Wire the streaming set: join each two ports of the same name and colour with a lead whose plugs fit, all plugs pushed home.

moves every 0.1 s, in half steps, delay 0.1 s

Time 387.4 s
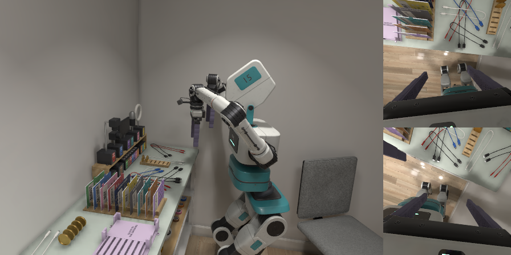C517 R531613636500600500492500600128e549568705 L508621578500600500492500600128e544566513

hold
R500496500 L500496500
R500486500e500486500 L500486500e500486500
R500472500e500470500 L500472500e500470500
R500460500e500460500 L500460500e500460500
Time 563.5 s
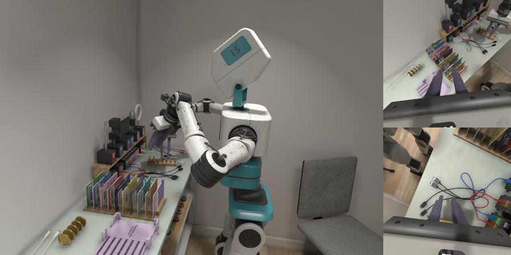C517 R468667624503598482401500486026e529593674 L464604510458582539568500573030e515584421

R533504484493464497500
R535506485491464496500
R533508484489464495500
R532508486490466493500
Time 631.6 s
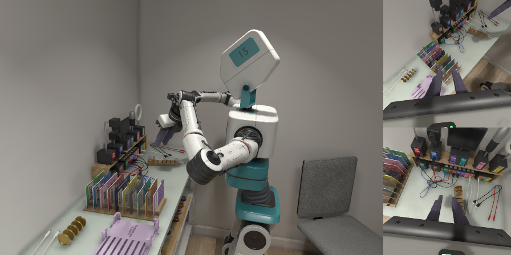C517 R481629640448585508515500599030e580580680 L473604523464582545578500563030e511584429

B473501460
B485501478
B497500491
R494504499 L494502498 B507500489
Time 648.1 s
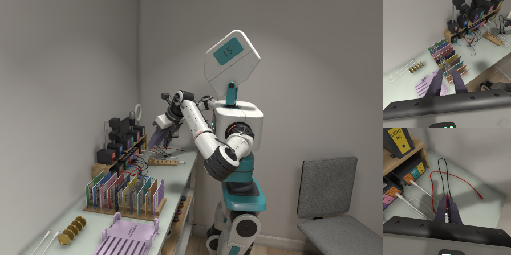C517 R459677699479582553593500536007e533592699 L463604514453582533558500581030e525584433

R473500493499462502500
R473500491500462500500
R472500490500464500500
R472500490500464500500
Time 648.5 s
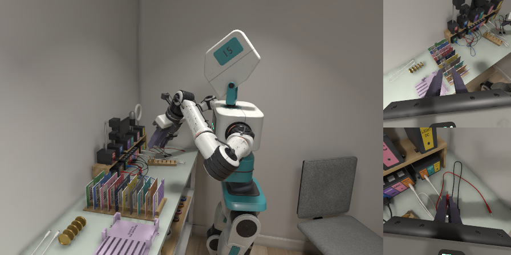C517 R453677697465582545579500561007e538592701 L463604514453582533558500581030e525584433

R473500491500464500500
R473498491499464502500
R472498488499462502500
R473498486500462500500
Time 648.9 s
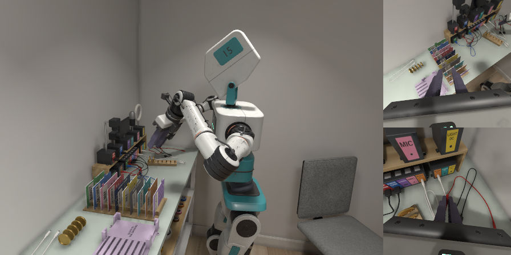C517 R447677695454582534560501580007e541592701 L463604514453582533558500581030e525584433

R473496486500464500500
R473496486500464500500
R468496482500464500500
R460496476500468500500
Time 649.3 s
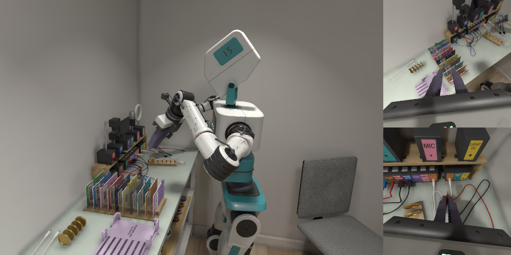C517 R441676692446582519535501594007e543592702 L463604514453582533558500581030e525584433

R448504465500478500500e453494493
R439516454502486501500e433496484
R443534450502494501500e423502478
R454552450
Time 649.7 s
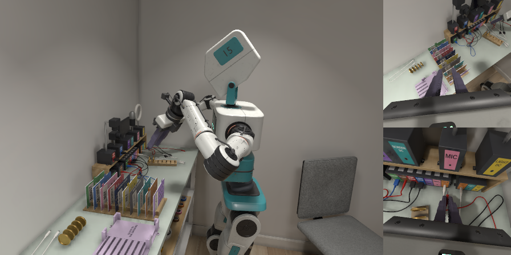C517 R430677684443582509517500599007e534592700 L463604514453582533558500581030e525584433

R469548461
R485536474
R495518487
hold
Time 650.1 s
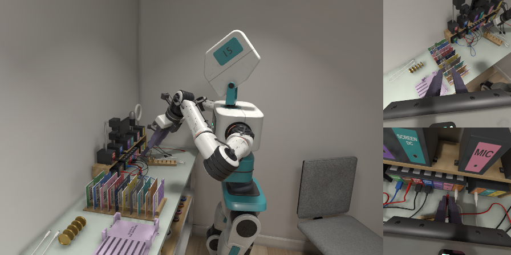C517 R423688675443582509517500599007e521595695 L463604514453582533558500581030e525584433

hold
hold
hold
R495500502
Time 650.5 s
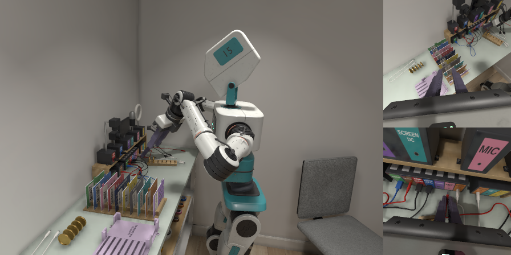C517 R423688675443582509516500599007e521595695 L463604514453582533558500581030e525584433

R487500505
R482500506
R481500503
R481498503
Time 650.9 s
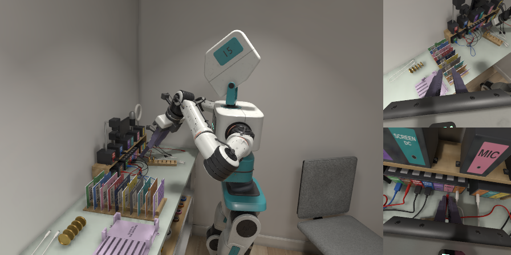C517 R420688676443582509516500599007e519595694 L463604514453582533558500581030e525584433

R481498503
R479496504
R477494503500498504500
R472492503501498507500
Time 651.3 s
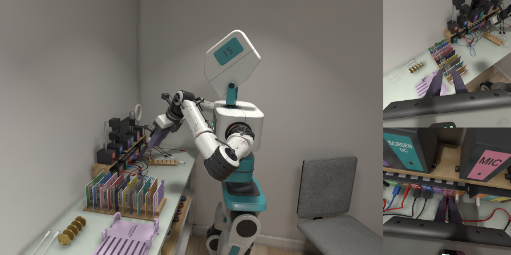C517 R418688676444582509517500599007e517595692 L463604514453582533558500581030e525584433

R471490503501498509500
R466486503
R463486504
R475490502
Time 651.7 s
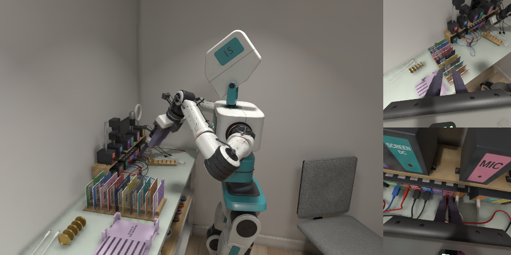C517 R417688677444583508515500599008e516595692 L463604514453582533558500581030e525584433

R488494502501500507500
R499496502501502503500
R507500499500502500500
R507500499
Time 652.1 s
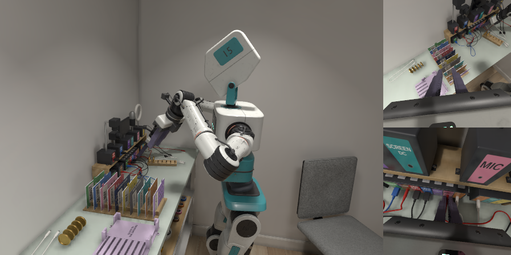C517 R416688677444582509516500599007e516596692 L463604514453582533558500581030e525584433

R507500499499500497500e500492500
hold
hold
R504500500500500500510
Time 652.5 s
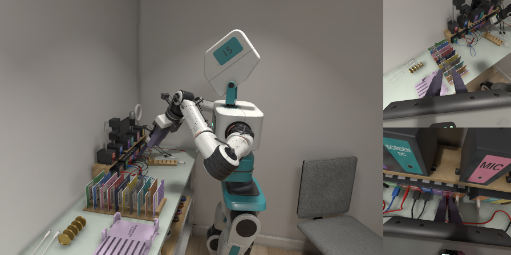C517 R416688677444583509516500599007e516595692 L462604514453582533558500581030e525584432

R503498499500500500506
R507490499
R516478498
R530462496501496498500
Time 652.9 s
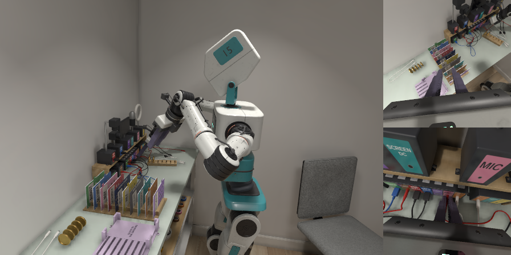C517 R416687677444582509516500599012e517594693 L462604514453582533558500581030e525584432

R540452493500490496500
R535462493499482493500
R531470494498474488500
R529476493499468487500
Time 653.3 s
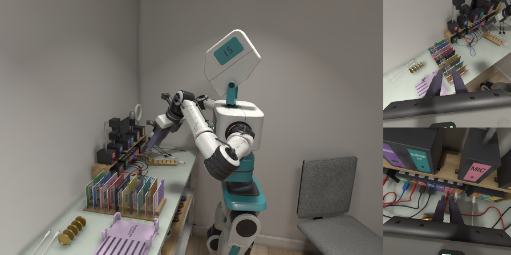C517 R424678675446584503506500600013e526590697 L463604514453582533558500581030e525584432

R527480494501464487500
R527484498501464487500
R525484498501464487503
R527484498503464488500
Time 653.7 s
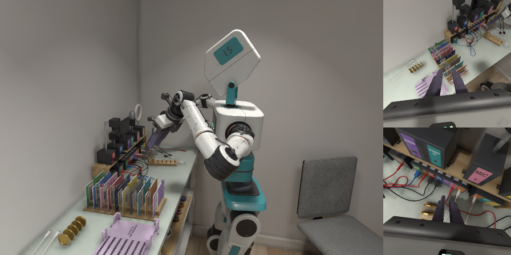C517 R430674674454589492483500599013e529589698 L463604514453582533558500581030e525584432

R528484501505464489504
R529484504504464491500
R529486504504462491500
R530488506505462493500
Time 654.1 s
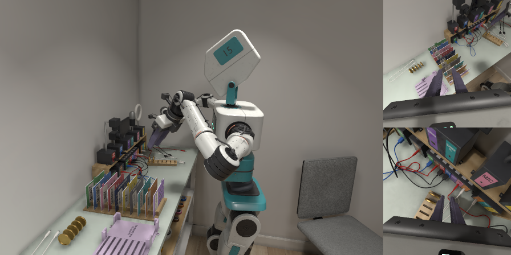C517 R437670675467593482454500589017e531589699 L463604514453582533558500581030e525584432

R529488508505464493505
R531490509505464493500e503492499
R529490508504462495500e500494500
R530492511503462497500e508496501
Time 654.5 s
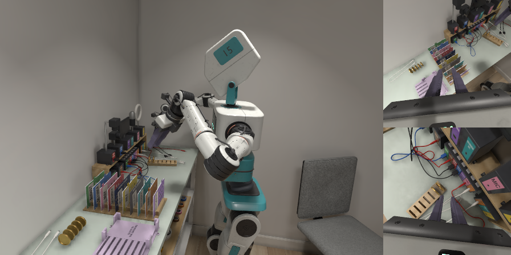C517 R442668676476594478433500575022e532588699 L463604514453582533558500581030e525584432

R531496513503464497503
R529498513501464498500
R529500513501462498500
R529504514500462500500
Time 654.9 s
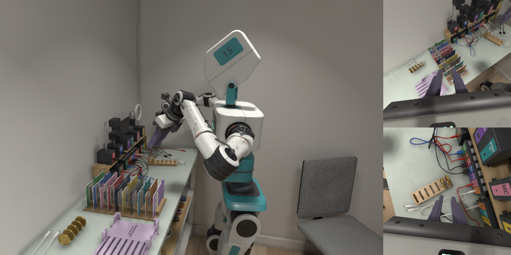C517 R449666679484595474415500553025e534588700 L463604514453582533558500581030e525584433

R529506514500462500500
R529510514497464501500
R525512513496464500500
R523518512496462500500
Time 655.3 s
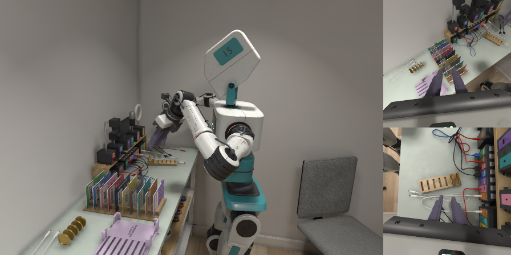C517 R456668682493595469403500523025e534589700 L463604514453582533558500581030e525584433

R522520509496462500500
R522522509494464499500
R518522508493464501500
R514526508493464501500
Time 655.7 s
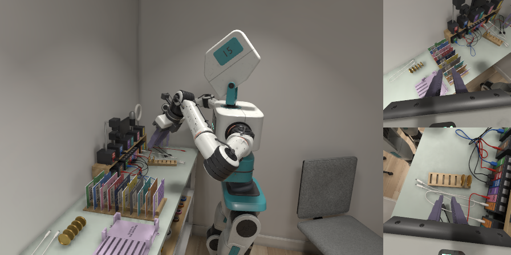C517 R461672685502593464400501495025e531591699 L463604514453582533558500581030e525584433

R514528508492464499500
R513526506491464496500e455506483
R512528503493464497500
R507534503492466499500
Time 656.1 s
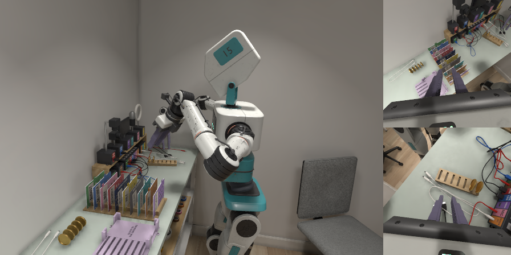C517 R464678686513591460404501471025e525592696 L463604514453582533558500581030e525584433

R509542504493470497500
R506538502496480498500
R504530502498488499500
R502516501
